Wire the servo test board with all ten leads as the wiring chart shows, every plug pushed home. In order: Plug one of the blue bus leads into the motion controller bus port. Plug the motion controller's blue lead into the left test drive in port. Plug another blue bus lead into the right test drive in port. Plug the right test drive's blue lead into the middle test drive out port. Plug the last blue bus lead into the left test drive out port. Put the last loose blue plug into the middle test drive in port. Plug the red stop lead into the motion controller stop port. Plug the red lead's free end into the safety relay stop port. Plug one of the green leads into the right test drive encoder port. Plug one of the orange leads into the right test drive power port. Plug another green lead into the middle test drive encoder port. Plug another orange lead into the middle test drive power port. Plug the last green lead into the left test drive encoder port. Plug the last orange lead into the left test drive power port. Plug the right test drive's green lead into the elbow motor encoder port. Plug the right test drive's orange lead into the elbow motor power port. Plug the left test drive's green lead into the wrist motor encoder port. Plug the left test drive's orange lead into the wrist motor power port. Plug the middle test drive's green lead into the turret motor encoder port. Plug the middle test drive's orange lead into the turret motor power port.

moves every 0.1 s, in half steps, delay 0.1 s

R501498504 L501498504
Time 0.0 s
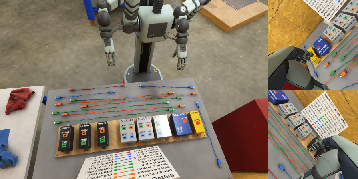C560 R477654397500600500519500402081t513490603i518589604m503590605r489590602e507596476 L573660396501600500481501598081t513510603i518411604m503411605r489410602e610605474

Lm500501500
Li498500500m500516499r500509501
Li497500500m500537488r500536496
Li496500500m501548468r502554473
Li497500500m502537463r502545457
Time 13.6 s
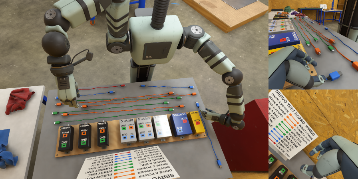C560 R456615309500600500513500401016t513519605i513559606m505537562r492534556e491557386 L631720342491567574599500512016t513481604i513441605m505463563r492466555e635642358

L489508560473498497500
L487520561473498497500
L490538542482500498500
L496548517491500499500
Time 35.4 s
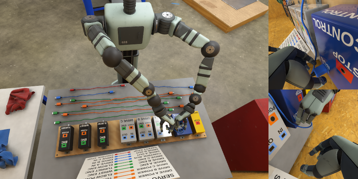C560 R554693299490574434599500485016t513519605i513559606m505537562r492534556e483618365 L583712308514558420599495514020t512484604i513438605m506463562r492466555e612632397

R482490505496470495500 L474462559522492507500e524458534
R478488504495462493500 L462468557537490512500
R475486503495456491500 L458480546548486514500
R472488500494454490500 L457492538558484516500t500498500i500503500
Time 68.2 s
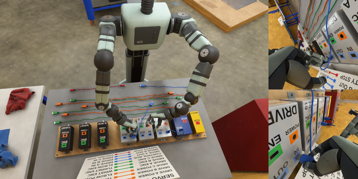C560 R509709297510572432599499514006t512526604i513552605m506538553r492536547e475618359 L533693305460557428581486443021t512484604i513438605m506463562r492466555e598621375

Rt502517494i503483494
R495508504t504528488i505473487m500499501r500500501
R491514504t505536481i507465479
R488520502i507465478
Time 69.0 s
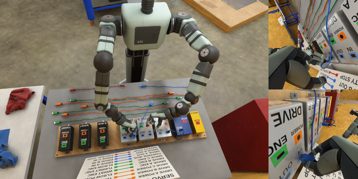C560 R508711298511572431599498514004t511529603i513553605m506538553r492536547e474620359 L533693305460557428581486443021t512484604i513438605m506463562r492466555e598621375

hold
R487520501
R483524500
R478528500503502503500t507531483
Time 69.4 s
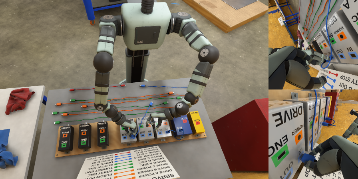C560 R508711297512572431599497514003t511530603i513554605m506538553r492536547e474621358 L533693305460557428581486443021t512484604i513438605m506463562r492466555e598621375

R477532500t507531482
R478532500
R477532500
hold
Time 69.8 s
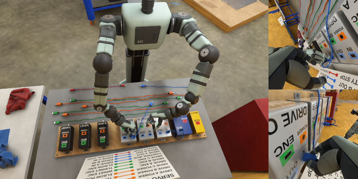C560 R507713297512572431599497514001t509534601i512558606m506538553r492536547e472623358 L533693305460557428581486443021t512484604i513438605m506463562r492466555e598621375

Rt508526485i509457477
R483526500
hold
R485522499t507519491i507465486
R492514501t503506498i502487498
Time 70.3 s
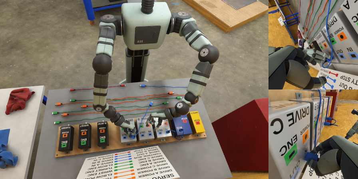C560 R506714297512572431599496514000t507537600i512560606m506538553r492536547e472624358 L533693305460557428581486443021t512484604i513438605m506463562r492466555e598622375

R501504502t500499500i500499500
R507496502i500501500
R511488502t501500500
R514484503t501500500i500501500
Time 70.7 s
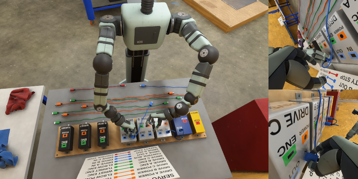C560 R506714297510573432599498513003t507534601i512562606m506538553r492536547e473622358 L532694304460557428581486443021t512484604i513438605m506463562r492466555e598621375

R513484506t500499500i500503500
R510488505t500491500i500505499m500499503r500499502
R508492503t502487501i501503499m500500505r500499504
Rt504485501i501500499m500500505r500499504
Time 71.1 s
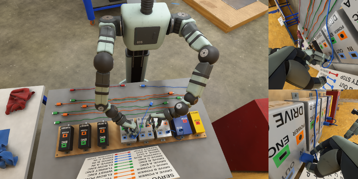C560 R508712297510573432599498513010t508528602i512564606m506538553r492536547e475620359 L532693304460557428581486443021t512484604i513438605m506463562r492466555e598621375

Rt504490502i501498500m500500505r500499505
Rt502497501i500497500m500499504r500499505
Rt501501501m500499504
hold
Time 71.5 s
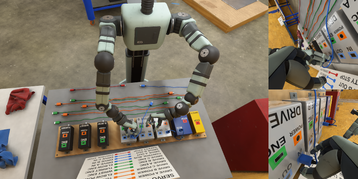C560 R509711297510573432599498513023t512515604i513563605m506537559r492534553e475619359 L533693304460557428581486443021t512484604i513438605m506463562r492466555e598621375

Rr500500501
hold
R499488513 L506494500
R496468529 L519482493
R502454549508504499500 L535470485
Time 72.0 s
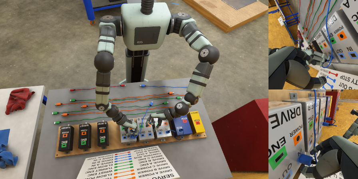C560 R509711298510573432599498513020t512517604i512562605m506537562r492534555e475618359 L533693304460557428581486443021t512484604i513438605m506463562r492466555e598621375

R514454563523512500500 L545460478
R528466567539518500500 L550456474
R539482562551524500500 L552454474
R544494560559528499500t500503500i500497500 L548460475
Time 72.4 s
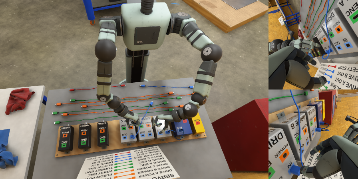C560 R511703310506583444600496505020t512517604i512562605m506537562r492534555e479604363 L542686299460557428581486443021t512484604i513438605m506463562r492466555e601619376

R544500560563530497500t501509498i501491498 L537468479
R545506562564530493500t500501500i500499500 L524478489499500498500
R544510560560528490500t501506499i501494499 L509488496
R543518563559528486500t501516496i502484496m500500498r500500498
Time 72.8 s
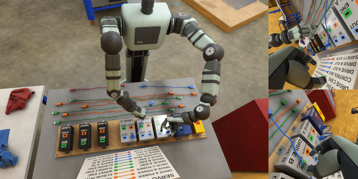C560 R521703324501599485598496482012t513522604i513557604m506537562r492534555e484598366 L550679294460557428581486443021t512484604i513438605m506463562r492466555e603620377

R545524566560530483500t500498501i500501501m500500501r500500501
R544534565557530482500r500500501
R541544561554528479500r500500501
R528550545544524481500
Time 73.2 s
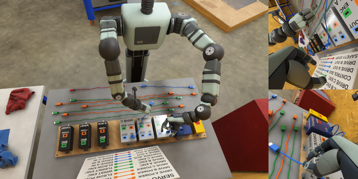C560 R531709339514595527591498460009t513524604i513554605m506537562r492534555e481606362 L550678294460557428581485443021t512484604i513438605m506463562r492466555e603620377

R513556523531518486500
R503546507518510491500
R500524504507504495500
hold
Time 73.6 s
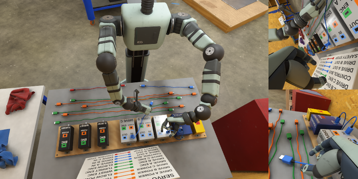C560 R535720345528583547585501448016t513519605i513558606m506537563r492534555e477622359 L550678294460557428581485443021t512484604i513438605m506463562r492466555e603620377

hold
hold
hold
hold
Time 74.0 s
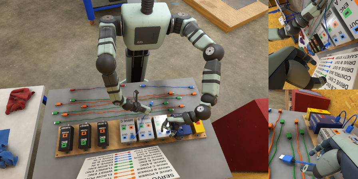C560 R536720345529583547585500447016t513519605i513559606m506537563r492534555e476623358 L551678294460557428581485443021t512484604i513438605m506463562r492466555e603620377

L496498506
L496498506
R499498503
hold
hold
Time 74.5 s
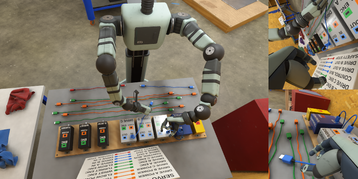C560 R536720345529583547585500447016t513519605i513559606m506537563r492534555e476623358 L550678294460557428581485443021t512484604i513438605m506463562r492466555e603619377

R510496522494498500500
R522494541490496502500
R529500553486496503500
R530510555486496503500
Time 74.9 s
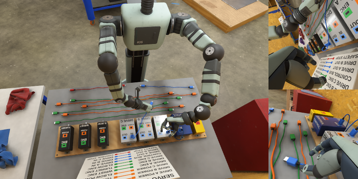C560 R539720350528586543586498449016t513519605i513559606m506537563r492534555e479620359 L550678294460557428581485443021t512484604i513438605m506463562r492466555e603619377

R519530540490498502500
R506546517
R500546504
R498536501
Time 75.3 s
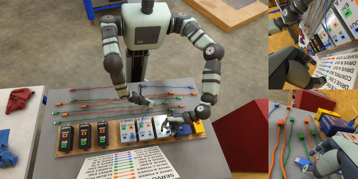C560 R542727357526588539587496450016t513519605i513559606m506537563r492534555e484623359 L550678294460557428581486443021t512484604i513438605m506463562r492466555e603619377

R499518503
R500504504498500501500
hold
hold
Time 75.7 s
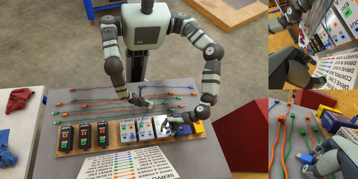C560 R542731357526589538587496450016t513519605i513559606m506537563r492534555e485628359 L550678294460557428581485443021t512484604i513438605m506463562r492466555e603619377

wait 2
R498500501
hold
R496498501
hold
